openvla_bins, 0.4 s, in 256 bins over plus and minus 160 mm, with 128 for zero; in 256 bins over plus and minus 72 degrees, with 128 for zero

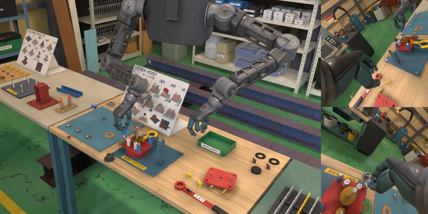R -177 100 1553, -2 88 47, -77 29 -58, 9, tips 15 34 124, 24 58 125, 6 57 126, -10 43 56. L 161 104 1387, -2 88 47, 92 -17 35, 26, tips 15 -26 124, 23 -67 125, 6 -67 125, -10 -40 66. Base. Camera 947, 2 -89 -46

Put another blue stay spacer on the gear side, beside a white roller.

128 134 132 128 128 128 0 128 128 128 128 128 128 128 128 128 128 128 128 128 128 128 128 128 128 70 128 128 128 128 128 128 128 128 128 128 128 128 128 128 128
